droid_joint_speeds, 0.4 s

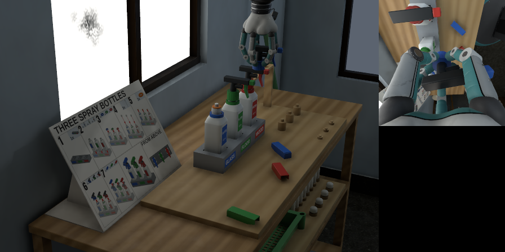R joints 5 21 92 -1 67 -128, 611 -55 320, 0 -1 -100, -54 84 -1, 28, tips 0 -22 146, 22 -7 146, 13 17 147, -13 17 146, -21 -6 146. Torso joints 674. Base. Camera -51 1645 882, 43 -81 -40, -88 -47 1

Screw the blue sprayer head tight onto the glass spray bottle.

[-0.43, 0.37, -0.39, 0.00, 0.06, 0.07, 0.92, 0.000, 0.000, 0.000, -0.003, -0.003, -0.002, -0.003, 0.002, -0.003, 0.003, 0.003, 0.000, 0.000, -0.003, -0.002, 0.000, 0.000, 0.000, 0.000]
